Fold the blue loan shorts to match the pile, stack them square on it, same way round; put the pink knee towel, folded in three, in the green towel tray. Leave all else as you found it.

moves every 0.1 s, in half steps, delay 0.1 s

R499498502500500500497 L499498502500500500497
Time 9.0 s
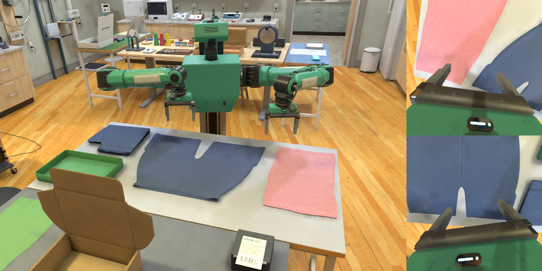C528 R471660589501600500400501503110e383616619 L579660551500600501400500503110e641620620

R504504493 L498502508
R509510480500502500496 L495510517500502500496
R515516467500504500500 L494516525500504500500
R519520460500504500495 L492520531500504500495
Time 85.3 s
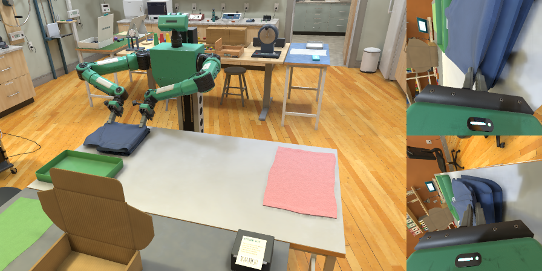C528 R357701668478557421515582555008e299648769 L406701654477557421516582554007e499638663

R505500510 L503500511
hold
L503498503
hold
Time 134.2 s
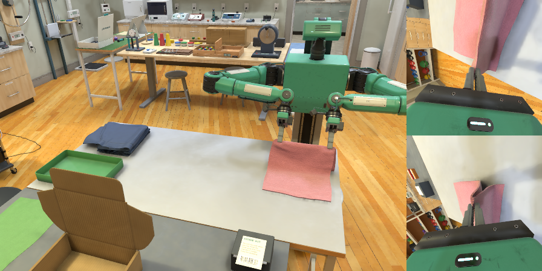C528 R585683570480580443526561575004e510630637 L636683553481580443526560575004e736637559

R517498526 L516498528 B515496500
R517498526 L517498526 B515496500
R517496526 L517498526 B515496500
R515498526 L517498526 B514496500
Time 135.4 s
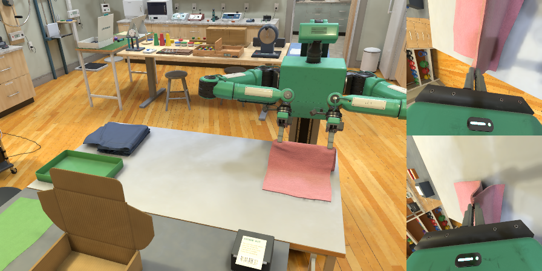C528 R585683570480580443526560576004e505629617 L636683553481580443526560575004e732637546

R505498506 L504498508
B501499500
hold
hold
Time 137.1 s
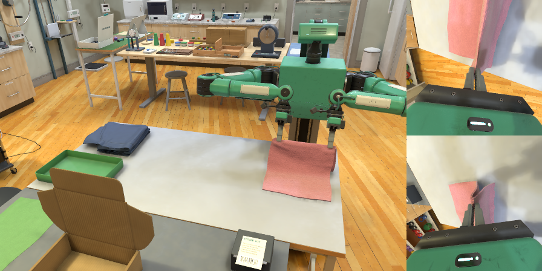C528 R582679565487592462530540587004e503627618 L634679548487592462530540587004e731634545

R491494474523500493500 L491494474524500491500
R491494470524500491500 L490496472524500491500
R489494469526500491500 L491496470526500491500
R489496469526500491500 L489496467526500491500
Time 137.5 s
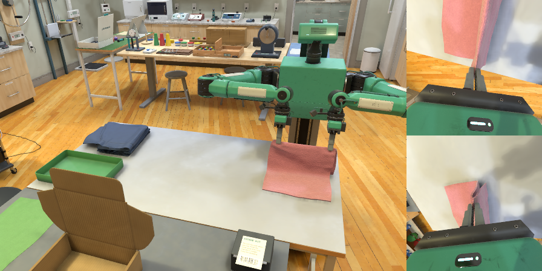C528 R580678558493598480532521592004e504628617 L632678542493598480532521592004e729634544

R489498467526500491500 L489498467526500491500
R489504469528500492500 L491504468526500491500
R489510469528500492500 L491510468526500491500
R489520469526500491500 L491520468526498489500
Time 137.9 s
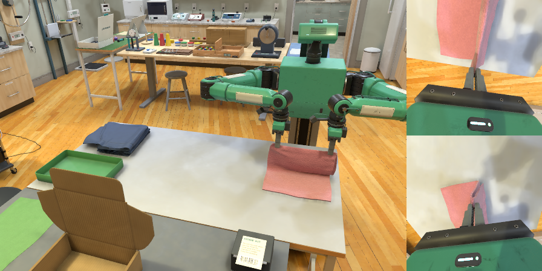C528 R578678551500600500532500595004e507629613 L630678534499600500533500594004e723636543

R489526469526500491500 L489526469526500489500
R488530471526500491500e519516481 L489530469524500491500e456516492
R490532472526500491500e534518467 L491532470524500491500e456514492
R491530470525500493500e539530462 L493532470524500491500
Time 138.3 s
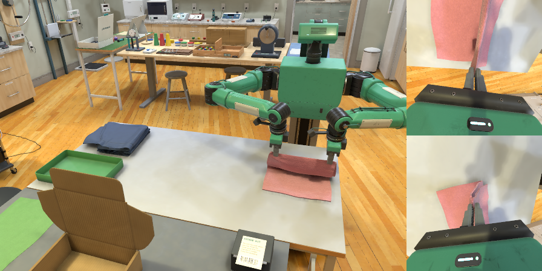C528 R575684544507598520532479593004e512633607 L627684527507598520532479592004e714639541

R491532470523500493500e542534461 L491532470524500491500
R489532469523500493500e543526463 L489532469521500492500e442512496
R488534471521500494500e530514478 L491534470519500491500e442504498
R491532474521500494500 L494532473519500493500e437510499
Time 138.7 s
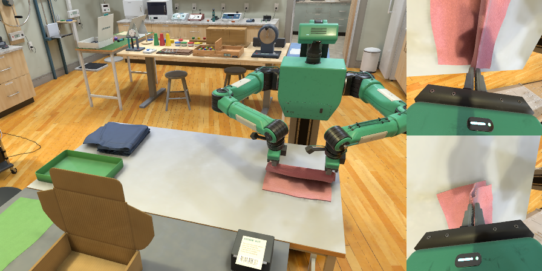C528 R573692536513592537530460587004e520639599 L624692520513592537530461587004e704642540

R491530474520500496500e554518461 L493532475519500493500e439520506
R493532477518500495500e555520465 L494534479517500493500e435514507
R493530481516500495500 L495530482514500494500e437512507
R494524486514500496500 L497524484512500495500e441512508
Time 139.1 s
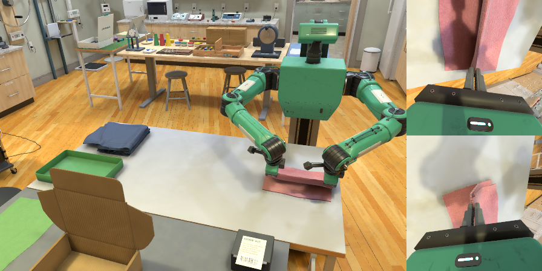C528 R571700531517585550527447580004e531642592 L623700514517585550528447580004e691645541

R497520491509500497500 L497522489510500495500
R497512495 L499512496
R498502499502500501500 L500502500503500499500
hold
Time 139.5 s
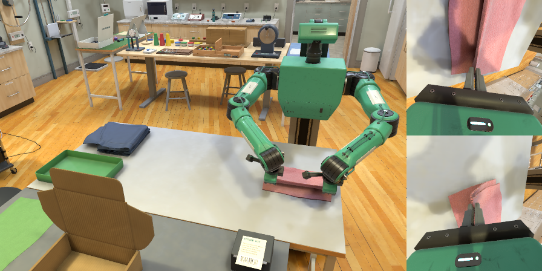C528 R570703528519581555526442577004e538646589 L622704511519581555526442577004e682647542

hold
hold
R500500500 L500500500
R497502495 L499502496
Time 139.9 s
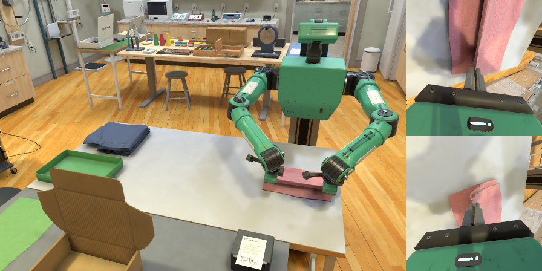C528 R570704528519581555527442577004e538646588 L622704511519581556526441577004e682647542

R497504491 L499504491
R497506491 L499506489
R497508491 L499506489
R497506491 L497506491
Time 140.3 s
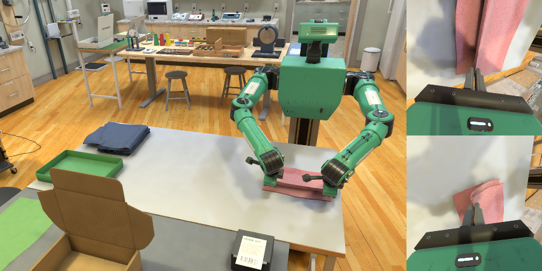C528 R569705525519581555527441577004e542647587 L621705509519581556526441577004e678648543

R496504492 L499504491
R495502494 L500502494498502499500
R498500499502500501500
R499498502
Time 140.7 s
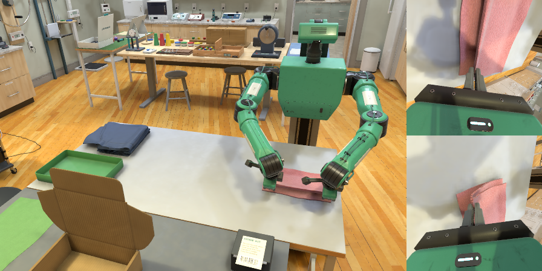C528 R568706523519581555527441577004e546648585 L620706506519581555527442577004e673649545

hold
hold
R500494506498498499510 L503496505500500500510
R501490509497498501521 L502492507500500500522
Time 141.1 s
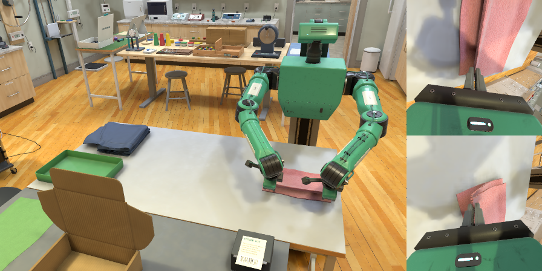C528 R568706523519581556526441576007e548648585 L620706506519581555527442577004e673649545

R500488506495500503500 L501490504497500501500
R499490502493500502500 L500490500495500503500
R497492491491500501500 L497492489491500501500
R494494479489500503500 L492492479489500503500
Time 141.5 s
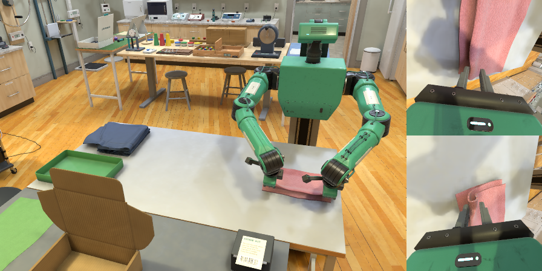C528 R568705523518583552527445579025e544647586 L620705506518583553527444578026e675648544

R491494474488500505500 L491492476488500505500
R493492477486500506500 L494492479486500506500
R495482488484500505500 L497484489484500505500
R498470499484500505500 L501472498484500505500
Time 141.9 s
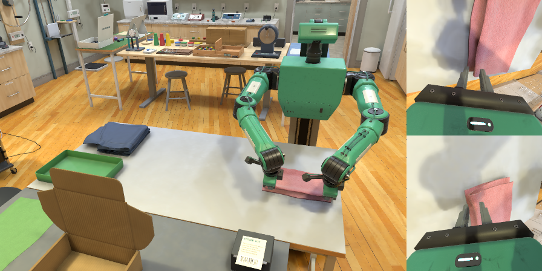C528 R566703517515589544529454584025e545644585 L618704500515588544529453584026e673646544

R501462504484500505500 L499460502484500505500
R501460504482500505503 L501458504483500507503
R502468507482500505500 L503468505483500507500e538470493
R503478509484500505504 L505478510484500505503
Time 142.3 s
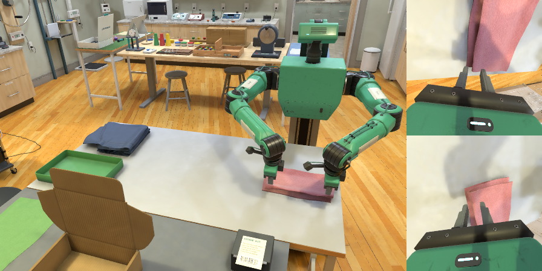C528 R566696517511594532530466589028e536638589 L618696500511594532531466589029e683640542

R507486523486500506500 L509484524484500505500
R513486538484500505504 L513488540486500506504
R517490552484500503500 L517488552486500506500
R519492560484500503503 L519490560486500506504
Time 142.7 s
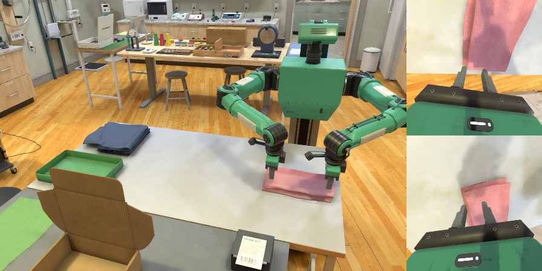C528 R568693523506598520531479593036e526634596 L620693506508598521532478592036e696635541

R521494561486500504500e458482533 L519492560486500506500e560484504
R519494559486500504500 L519494559487500507500
R517496554488500505500 L519496552488500505500
R515500547491500503500 L517500547491500503500
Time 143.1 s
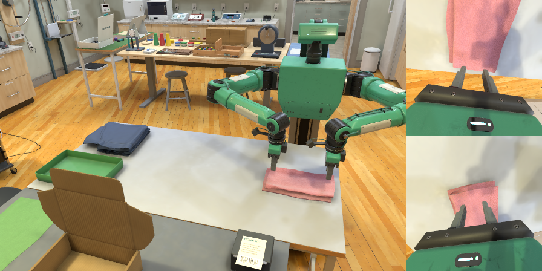C528 R572692536503600509532491594039e515630604 L624692519503600509532490594040e711631541

R514506542493500502500 L512506542493500502500
R513512538495500503503 L513512538496500501500
R512516535496500501500 L512516535497500501500
R511518531496500501500 L511516531497500503500
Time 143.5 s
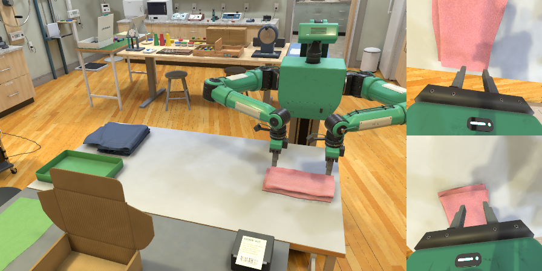C528 R575694544501600503532497595042e511630609 L627694527502600504532496595040e718631542

R508518528 L510518528
R507516525497500501500 L509516526497500501500e504500501
R506514521 L506514521496500501500e502502501
R505512516497500501500 L505510516e500504500
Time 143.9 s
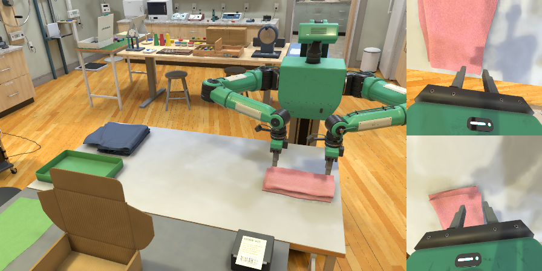C528 R577698550500600501532499595042e508631611 L629698533500600501532499595040e721632543

L503506509
hold
hold
R501498503
R501498503500500500503 L499500502500500500505
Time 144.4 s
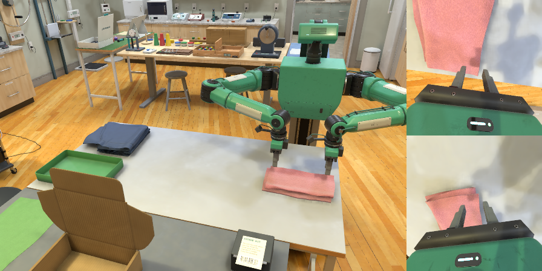C528 R578699551500600500532500595042e508632612 L630699534500600501532499595040e722633543

R501506498 L498506499
R497514495500500500504 L499512497500500500508
R497520495 L499520497
R499522497499500497500 L498524499497500501500
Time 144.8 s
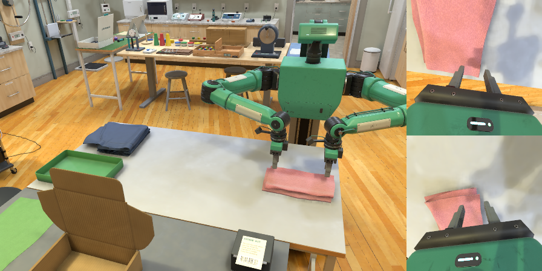C528 R577702550500600500532500595047e508633611 L629701534500600501532499595048e721633543

R500524500 L499524502
R501524503 L499524502
R501522503 L501522503
R499518502 L501516503
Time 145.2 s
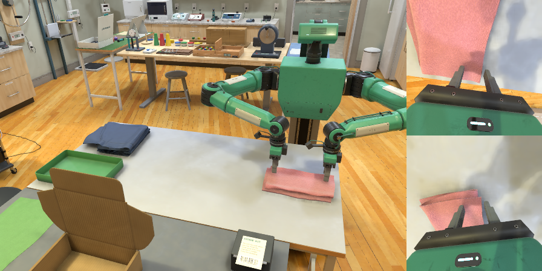C528 R577707550501600500532500595047e508636611 L629707533500600500532500595048e721637542

L502508501
R501500503
hold
L499498502
hold
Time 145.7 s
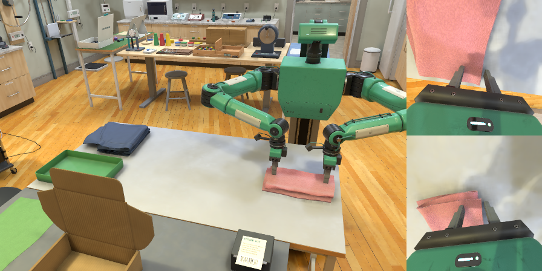C528 R577709550501600500532500595047e508637611 L629709533500600500532500595048e721638542

hold
R502500501 L501500503
R502502501 L501502503
R499504502 L501504503
R499504502 L499504502
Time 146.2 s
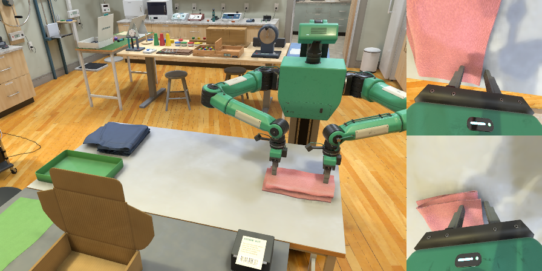C528 R577710550501600500532500595047e508638611 L629709534500600500532500595048e721638542

L499504502
hold
R501502503 L502502501
hold
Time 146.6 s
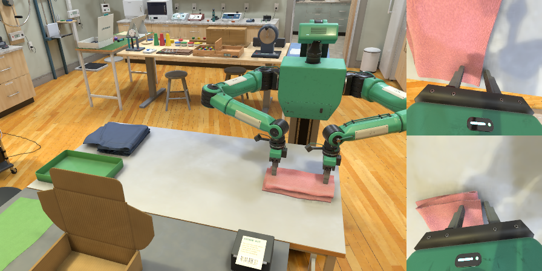C528 R577710550501600500532500595047e508638611 L629710534500600499532501595048e721638542

R499502502 L501504503
hold
R499502502502500501495 L501502503502500501495
hold
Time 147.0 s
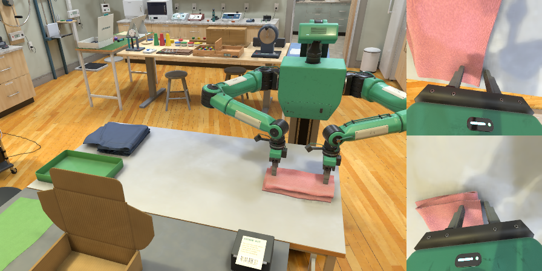C528 R577710550501600499532500595047e508638611 L629710534500600499532501595048e721639542

R501504503 L502504501
R501502503500500500500 L501504503501500498500
R501502503
hold
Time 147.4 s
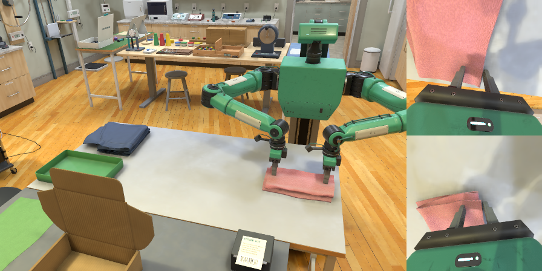C528 R577710550500600500532500595043e508638611 L629710534500600499532501595043e721639542

hold
R501504503
hold
R501502503
hold
L501504503
R501504503
hold
hold
hold
hold
hold
hold
R501502503
hold
hold
R501504503
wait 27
R501502503500500500495 L501504503502500501494
hold
R501504503
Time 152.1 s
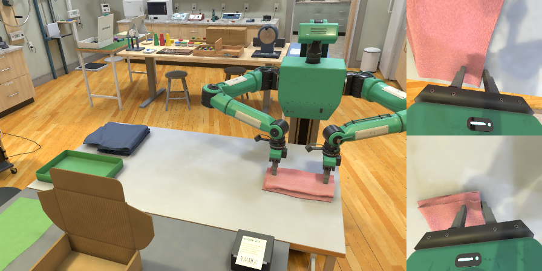C528 R577710550500600499532501595038e508638611 L629710533499600499532501595037e721639542

L501504503
R501504503503500499495 L501504503501500498495
hold
hold
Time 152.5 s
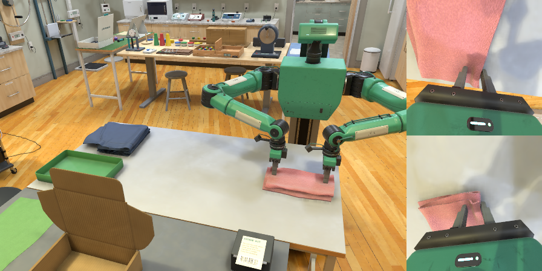C528 R577711550500600499533501595033e508638611 L629710533500600499532501595033e721639542

hold
R501502503500500500495 L501504503502500501495
hold
R501504504
hold
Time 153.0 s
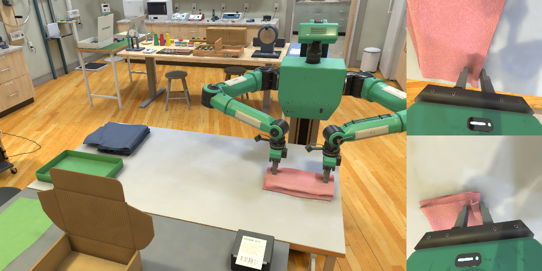C528 R577710550500600499533501595028e508638611 L629710533499600499532501595028e721639542

R501504503502500501494 L501506503501500498494
L501504503
hold
hold
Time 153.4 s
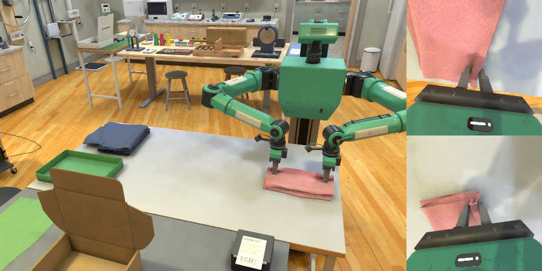C528 R577710550500600499533501594023e508638610 L629710533500600499532501595023e721639542

R499504502501498498494 L501504503502500501494
hold
hold
R499504502
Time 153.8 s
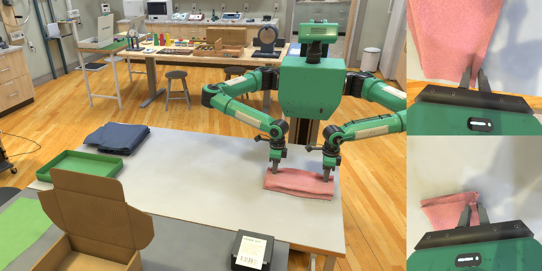C528 R577710550501600499532500595018e508638611 L629710533499600499532501595018e721639542

R499502502502500501491 L503506503501500498491
R499504502502500501491 L503504503501500498491
R499504502500500500493 L501504503503500499493
R499504502500500500493 L501506503502500501493
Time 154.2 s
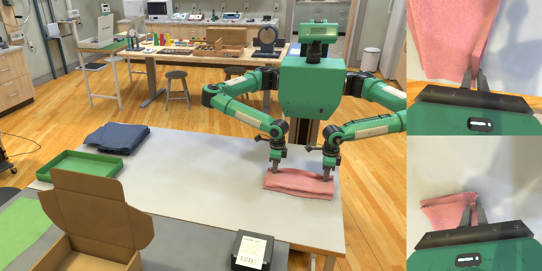C528 R577710550501600500532500595010e508638611 L629710533500600499532501595012e721639542

R499504502499500502495 L503504503500500500494
R499504502499500502495 L503504503501500498494
R499504502500500500495 L501506503503500499494
L501504503
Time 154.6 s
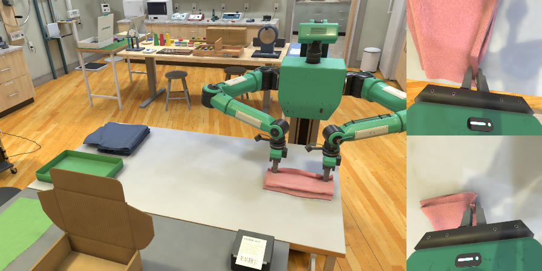C528 R577710550500600500532500595009e508638611 L629710533500600499532501595011e721639542

hold
hold
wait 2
R499490502497502501500 L503492503498500499500
R499476504 L505478506496500501500
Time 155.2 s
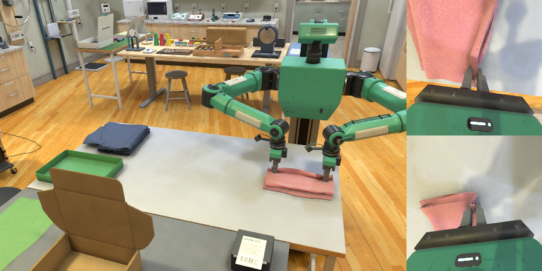C528 R577710550500600500532500595009e508638611 L629710534500600500532500595011e721639542

R501464504495500503500 L504464508496500501500
R502456507492500504500 L502454507493500502500
R502450507492500504500 L503448505493500502500
R501446504492500504500 L503446505493500502500
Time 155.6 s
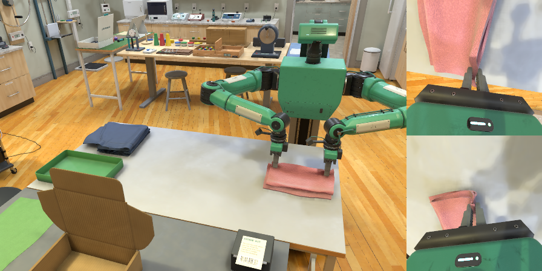C528 R578702551499600495533505594008e507634612 L629702534498600495532505594011e723636543

R499442502492500504500 L501442503491500501500e505468504
R500438500491500503500 L499438502491500503500e503462505
R500432500488500505500 L498432499488500505500
R499428497486500506500 L499428497486500504500
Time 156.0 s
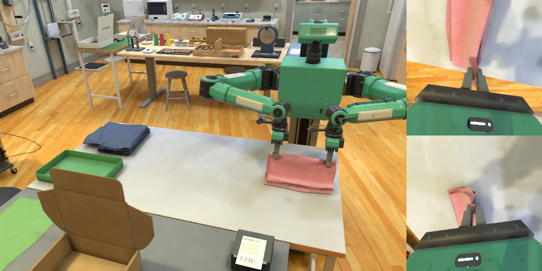C528 R578689551496599489532512594008e506628614 L629689535496599489532512594011e724628544

R497428495486500506500 L499428496486500504500
R498428493486500504500e504464508 L498428493486500504500
R497432491486500504500e503462509 L495432490486500506500
R495436484486500506500 L495436484486500506500
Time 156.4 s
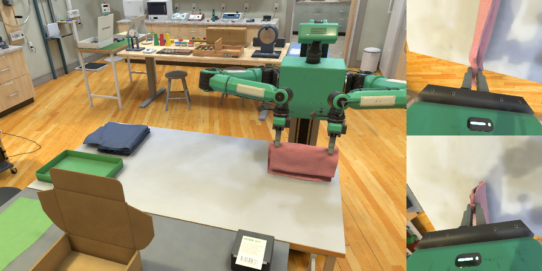C528 R577673549493597478532523592008e506620616 L629674533493597478532523592011e726621546

R489440467486502506500 L489440467484500505500
R484446451484500505500 L484444451484500505500
R480458443484500505500 L480456443486500504500e483480501
R479468441486500506500 L479468441486500504500
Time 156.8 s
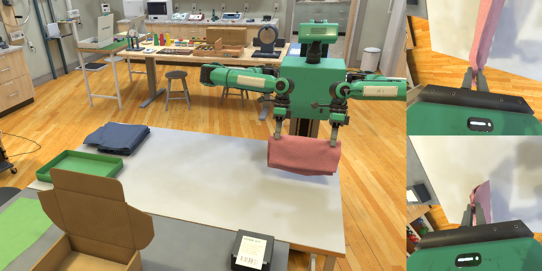C528 R574661541489594468531534589008e508614617 L626661525489594468531534589011e726616547

R481478441486500504500 L481478441486500504500
R481486446488500505500 L482488444488500505500
R481492448490500505500 L483492448491500503500
R483494448491500503500 L484494451491500503500
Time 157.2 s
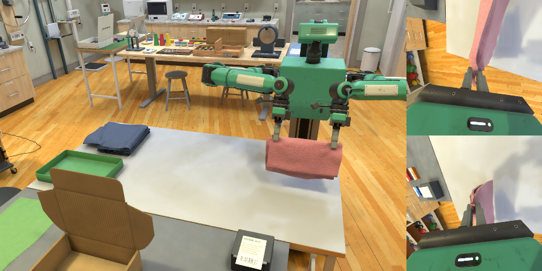C528 R570657528485590460529543585008e510613615 L621657512486591460530542586011e722614546

R483494453491500501500 L483494453491500503500
R486494458491500501500 L484494457491500503500e480500496
R487496462492500504500 L487494462493500502500
R489496469495500503500 L491496470495500503500
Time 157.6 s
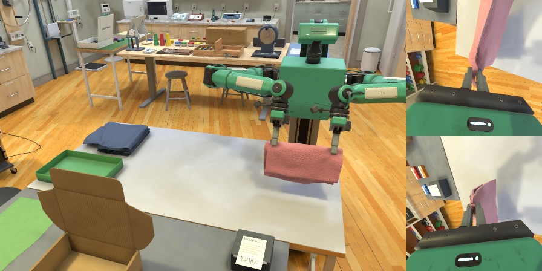C528 R566656517484588455529548583008e512614612 L618657501485588454529548583011e718615545

R495498482496500501500 L495498482
R499498496
hold
hold
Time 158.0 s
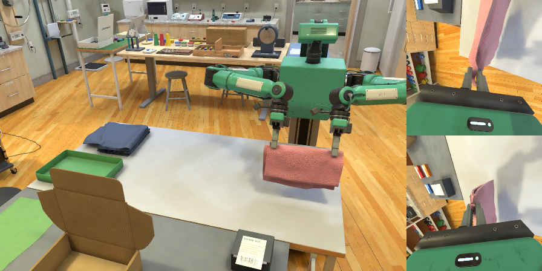C528 R565657514483587453528550582008e513615610 L616657497484587453529550582011e717615545

hold
hold
hold
hold
